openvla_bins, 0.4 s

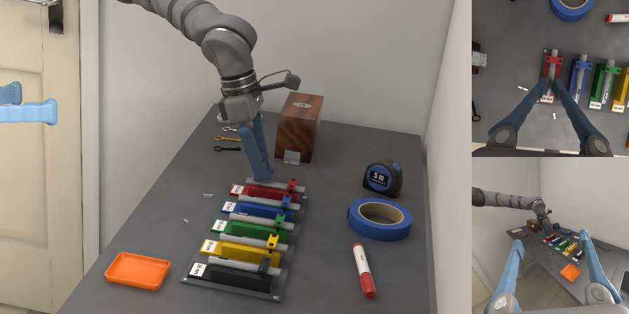R -283 -75 949, 82 -11 57, 57 25 -78, 124. L 50 27 1283, 25 91 34, -22 40 -89, 8. Camera 620, 8 -90 -42

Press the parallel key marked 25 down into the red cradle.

128 128 128 128 128 128 255 132 128 135 128 128 128 19
